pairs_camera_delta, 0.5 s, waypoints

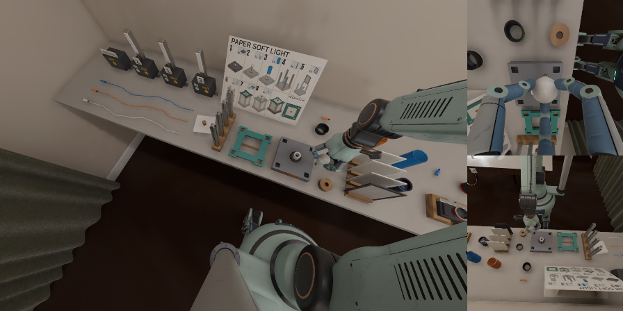R 336 11 577, 1 37 93, -78 58 -22, 35, tips 0 -26 146, 22 13 146, -22 12 146. Base. Camera 702, 0 -36 -93

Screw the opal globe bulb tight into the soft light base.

position x=-54 y=-46 z=+30 rotation rx=+0.3 ry=-5.8 rz=-13.4 grip=-15 thumb thumb_x=+0 thumb_y=+13 thumb_z=-5 index index_x=-16 index_y=-9 index_z=-8 middle middle_x=+16 middle_y=-9 middle_z=-8 | base forward=+0 left=+0 turn_left=+0.0
